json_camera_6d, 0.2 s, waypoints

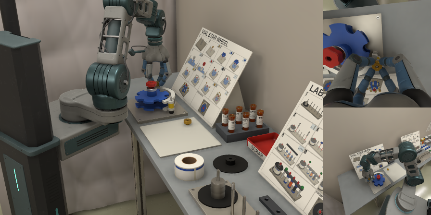R -20 -107 1760, 3 92 40, 52 -36 78, 23, tips 0 -21 156, 21 0 156, 0 21 157, -21 0 156. Base. Camera 687, -4 -92 -40
{"arm": {"position": [-0.020, -0.107, 1.760], "rotation": [-0.855, -0.178, 0.487, 0.517, -0.356, 0.779], "gripper": 0.023, "thumb": [0.000, -0.021, 0.156], "index": [0.021, 0.000, 0.156], "middle": [0.000, 0.021, 0.157], "ring": [-0.021, 0.000, 0.156]}, "base": [0.000, 0.000, 0.000]}

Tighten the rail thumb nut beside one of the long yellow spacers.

{"arm": {"position": [-0.019, -0.108, 1.759], "rotation": [-0.642, -0.284, 0.712, 0.766, -0.279, 0.579], "gripper": 0.008, "thumb": [0.000, -0.009, 0.150], "index": [0.001, 0.000, 0.146], "middle": [0.000, -0.001, 0.145], "ring": [-0.001, 0.000, 0.145]}, "base": [0.000, 0.000, 0.000]}
